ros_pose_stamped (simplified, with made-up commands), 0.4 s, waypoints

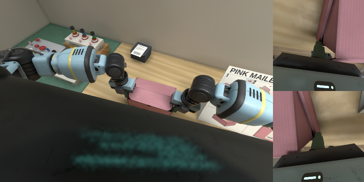R 366 -105 83, 2 15 -99, -10 -98 -15, 0. L 375 146 91, 0 -15 -99, -7 -99 15, 0. Base. Head 16 58. Camera 101 19 611, 51 14 -85, 27 -96 0
right_pose: {position: {x: 0.3665, y: -0.1053, z: 0.0826}, orientation: {x: -0.996, y: 0.048, z: -0.007, w: 0.076}}
right_gripper: {position: 0.0000}
left_pose: {position: {x: 0.3753, y: 0.1456, z: 0.0914}, orientation: {x: 0.996, y: -0.034, z: 0.000, w: 0.077}}
left_gripper: {position: 0.0000}
base: {forward: 0.0000, left: 0.0000, turn_left: 0.000}
head: {pan: 0.271, tilt: 1.014}

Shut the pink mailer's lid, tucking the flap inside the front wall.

right_pose: {position: {x: 0.3668, y: -0.1064, z: 0.0738}, orientation: {x: -0.996, y: 0.050, z: -0.004, w: 0.069}}
right_gripper: {position: 0.0015}
left_pose: {position: {x: 0.3612, y: 0.1594, z: 0.1311}, orientation: {x: 0.997, y: -0.032, z: 0.032, w: 0.062}}
